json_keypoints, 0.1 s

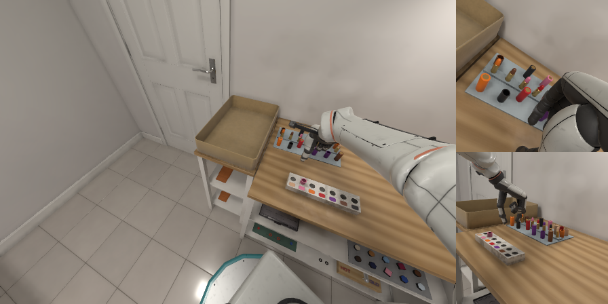R 565 300 83, -1 1 -100, 97 26 -1, 24, tips 21 35 176, 22 98 178, 9 61 105, -14 57 94, -31 56 84. Base. Camera -5 213 611, 46 47 -75, 72 -70 0
{"arm": {"points": [566.8, 299.6, 203.2, 544.3, 294.7, 83.4, 586.4, 305.9, 83.0], "thumb": [21.2, 34.8, 176.5], "index": [21.7, 98.2, 177.9], "middle": [9.3, 61.1, 104.9], "ring": [-13.8, 57.5, 93.9], "little": [-30.7, 55.8, 84.5]}, "base": [0.0, 0.0, 0.000]}

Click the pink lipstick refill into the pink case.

{"arm": {"points": [595.7, 318.2, 206.1, 574.3, 316.5, 86.1, 617.3, 321.3, 86.2], "thumb": [21.4, 35.3, 176.4], "index": [21.6, 97.7, 177.8], "middle": [9.1, 61.1, 104.7], "ring": [-13.8, 57.5, 94.0], "little": [-30.4, 55.8, 84.6]}, "base": [0.0, -0.1, 0.000]}
